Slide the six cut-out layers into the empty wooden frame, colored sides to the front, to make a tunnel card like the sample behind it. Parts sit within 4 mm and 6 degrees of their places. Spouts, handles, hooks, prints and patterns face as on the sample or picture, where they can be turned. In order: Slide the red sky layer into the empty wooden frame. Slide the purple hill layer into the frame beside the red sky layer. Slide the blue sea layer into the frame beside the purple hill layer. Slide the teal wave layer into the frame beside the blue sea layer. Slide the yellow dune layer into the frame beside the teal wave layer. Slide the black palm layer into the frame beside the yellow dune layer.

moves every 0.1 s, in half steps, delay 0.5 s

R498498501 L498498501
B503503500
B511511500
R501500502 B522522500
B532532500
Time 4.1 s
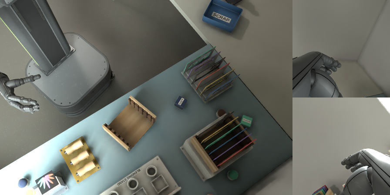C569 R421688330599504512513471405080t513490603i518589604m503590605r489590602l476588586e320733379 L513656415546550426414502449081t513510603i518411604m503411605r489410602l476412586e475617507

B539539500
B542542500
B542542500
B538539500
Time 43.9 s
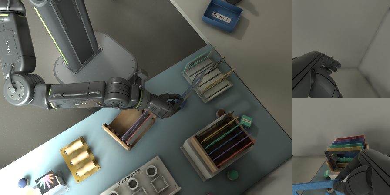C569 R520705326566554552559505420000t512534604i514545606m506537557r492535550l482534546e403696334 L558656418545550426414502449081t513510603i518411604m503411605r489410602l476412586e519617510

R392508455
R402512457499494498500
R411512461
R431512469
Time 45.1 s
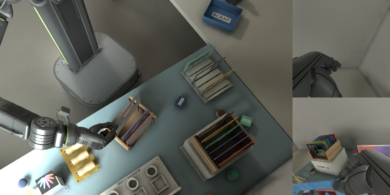C569 R475708307561552560568503427000t513534605i514545606m506537556r492535550l482534546e368690337 L557656417546550427414502449081t513510603i518411604m503411605r489410602l476412586e519617509

R502498504
hold
R502498504
hold
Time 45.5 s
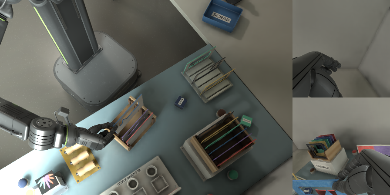C569 R475708307561552560568503427000t513534605i514545606m506537556r492535550l482534546e368690337 L557656417546550427414502449081t513510603i518411604m503411605r489410602l476412586e519617509

hold
hold
R499512503503504501500
R499528503
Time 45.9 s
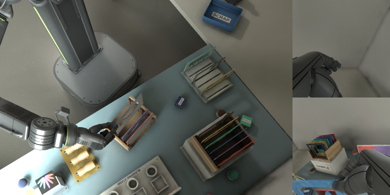C569 R475708307561552560568503427000t513534605i514545606m506537556r492535550l482534546e368690337 L557656417546550427414502449081t513510603i518411604m503411605r489410602l476412586e519617509

R497548504504506500500
R496556502504506500500
R496552502
R499540503
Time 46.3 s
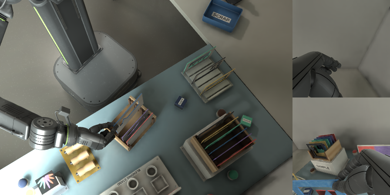C569 R475709307562552560568504427000t513534605i514545606m506537556r492535550l482534546e368690337 L557656418546550427414502449081t513510603i518411604m503411605r489410602l476412586e519617510

R499528503
R498518501
R498510501492500506500
R502502504484500513500e500478491
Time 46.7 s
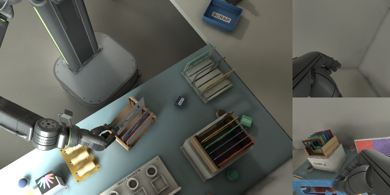C569 R475718307563550559566506425000t513534605i514545606m506537556r492535550l482534546e368693338 L557656417546550427414502449081t513510603i518411604m503411605r489410602l476412586e519617510

R505498509482500517500
R506498511483500516500
R505500509489500510500
hold
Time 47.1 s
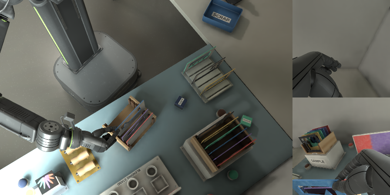C569 R475721307562552558566505425000t513534605i514545606m506537556r492535550l482534546e368695338 L557656417546550427414502449081t513510603i518411604m503411605r489410602l476412586e519617510

hold
hold
R498508501501500497500
R496518500
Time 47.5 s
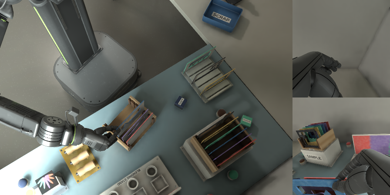C569 R476722308558562553565504424000t513534605i514545606m506537556r492535550l482534546e368691337 L558656418546550427414502449081t513510603i518411604m503411605r489410602l476412586e519617510

R496532500502500495500
R496542500
R497550499503500496500
R497550499
